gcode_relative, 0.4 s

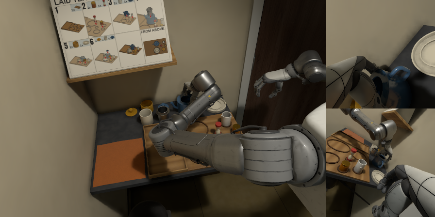R 565 -143 1007, 9 15 -98, 52 84 17, 40, tips 14 23 134, 25 79 135, 6 79 135, -11 79 131. L 728 195 950, 4 34 -94, -99 13 0, 96, tips 10 3 135, 26 -110 136, 6 -107 135, -11 -45 64. Base. Camera -147 487 1744, 73 -13 -67, -27 -96 -11

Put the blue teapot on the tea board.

T1 G91 G1 X0.0 Y0.0 Z0.0 A0.0 B0.0 C0.0 S40.0
T2 G91 G1 X-7.6 Y0.6 Z32.3 A0.0 B0.0 C0.0 S80.5
T2 M100 (thumb) -1.0 0.1 0.0
T2 M100 (ring) 0.0 -0.5 -1.9
